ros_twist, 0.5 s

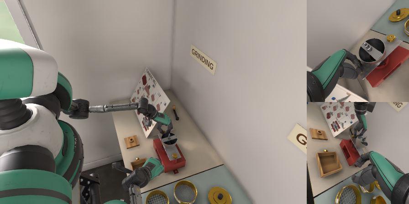R 342 5 139, 14 11 -98, 75 63 18, 35, tips 15 22 124, 23 72 125, 7 72 125, -10 41 66, -21 39 60. L 484 221 127, 1 0 -100, -97 24 -1, 1, tips 26 -44 121, 23 -56 125, 8 -64 126, -10 -43 56, -22 -42 51. Base. Camera 220 -404 906, 24 73 -64, 94 -33 -2

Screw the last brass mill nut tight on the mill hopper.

right_twist: {linear: {x: 0.000, y: 0.000, z: 0.000}, angular: {x: 0.00, y: 0.00, z: 0.00}}
right_gripper: {position: 0.035}
right_thumb: {thumb_x: 0.000, thumb_y: 0.000, thumb_z: 0.000}
right_index: {index_x: 0.000, index_y: 0.000, index_z: 0.000}
right_middle: {middle_x: 0.000, middle_y: 0.000, middle_z: 0.000}
right_ring: {ring_x: 0.000, ring_y: 0.000, ring_z: 0.000}
right_little: {little_x: 0.000, little_y: 0.000, little_z: 0.000}
left_twist: {linear: {x: 0.000, y: 0.000, z: 0.000}, angular: {x: 0.00, y: 0.00, z: 0.00}}
left_gripper: {position: 0.031}
left_thumb: {thumb_x: -0.016, thumb_y: 0.042, thumb_z: 0.005}
left_index: {index_x: 0.000, index_y: -0.034, index_z: 0.001}
left_middle: {middle_x: -0.003, middle_y: -0.021, middle_z: 0.000}
left_ring: {ring_x: 0.000, ring_y: 0.003, ring_z: 0.009}
left_little: {little_x: 0.001, little_y: 0.004, little_z: 0.010}
cmd_vel: {linear: {x: 0.000, y: 0.000}, angular: {z: 0.000}}
